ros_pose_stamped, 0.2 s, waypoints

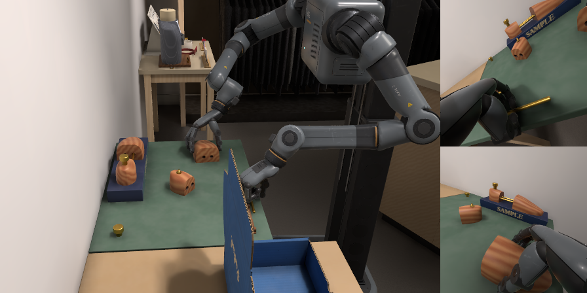R 464 43 29, -6 42 -91, 99 14 -1, 78, tips 17 0 124, 28 94 125, 6 95 125, -17 93 121. L 334 316 -1, 0 0 -100, -94 -33 0, 1, tips 18 -33 107, 25 -58 109, 6 -44 75, -13 -40 67. Base. Camera 475 1337 703, -4 -89 -46, -100 4 2
right_pose: {position: {x: 0.4639, y: 0.0427, z: 0.0288}, orientation: {x: -0.642, y: -0.735, z: -0.141, w: 0.166}}
right_gripper: {position: 0.0782}
right_thumb: {thumb_x: 0.0168, thumb_y: -0.0004, thumb_z: 0.1240}
right_index: {index_x: 0.0279, index_y: 0.0941, index_z: 0.1252}
right_middle: {middle_x: 0.0056, middle_y: 0.0946, middle_z: 0.1246}
right_ring: {ring_x: -0.0167, ring_y: 0.0928, ring_z: 0.1209}
left_pose: {position: {x: 0.3337, y: 0.3163, z: -0.0013}, orientation: {x: 0.816, y: -0.578, z: -0.002, w: 0.000}}
left_gripper: {position: 0.0013}
left_thumb: {thumb_x: 0.0176, thumb_y: -0.0329, thumb_z: 0.1073}
left_index: {index_x: 0.0249, index_y: -0.0576, index_z: 0.1086}
left_middle: {middle_x: 0.0056, middle_y: -0.0439, middle_z: 0.0747}
left_ring: {ring_x: -0.0131, ring_y: -0.0401, ring_z: 0.0666}
base: {forward: 0.0000, left: 0.0000, turn_left: 0.000}

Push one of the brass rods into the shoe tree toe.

right_pose: {position: {x: 0.4641, y: 0.0426, z: 0.0286}, orientation: {x: -0.642, y: -0.736, z: -0.141, w: 0.166}}
right_gripper: {position: 0.0633}
right_thumb: {thumb_x: 0.0172, thumb_y: 0.0128, thumb_z: 0.1250}
right_index: {index_x: 0.0279, index_y: 0.0869, index_z: 0.1260}
right_middle: {middle_x: 0.0056, middle_y: 0.0906, middle_z: 0.1247}
right_ring: {ring_x: -0.0166, ring_y: 0.0907, ring_z: 0.1211}
left_pose: {position: {x: 0.3334, y: 0.3161, z: -0.0026}, orientation: {x: 0.816, y: -0.578, z: -0.003, w: 0.001}}
left_gripper: {position: 0.0001}
left_thumb: {thumb_x: 0.0176, thumb_y: -0.0344, thumb_z: 0.1073}
left_index: {index_x: 0.0249, index_y: -0.0526, index_z: 0.1086}
left_middle: {middle_x: 0.0056, middle_y: -0.0439, middle_z: 0.0748}
left_ring: {ring_x: -0.0132, ring_y: -0.0406, ring_z: 0.0666}
base: {forward: 0.0000, left: 0.0000, turn_left: -0.001}
